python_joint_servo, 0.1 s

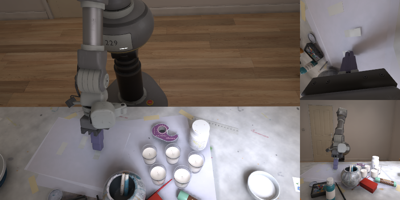R joints -10 60 -11 87 13 12 -85, 664 9 24, 38 -8 -92, -90 18 -39, 0. Torso joints 99. Camera 993 216 637, -64 -6 -77, -4 100 -5
arm.servo_j([-0.179, 1.045, -0.195, 1.522, 0.235, 0.202, -1.480])
arm.gripper.move(0.000)
torso.move(0.099)

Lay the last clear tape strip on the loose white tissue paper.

arm.servo_j([-0.174, 1.054, -0.192, 1.506, 0.233, 0.225, -1.480])
arm.gripper.move(0.005)
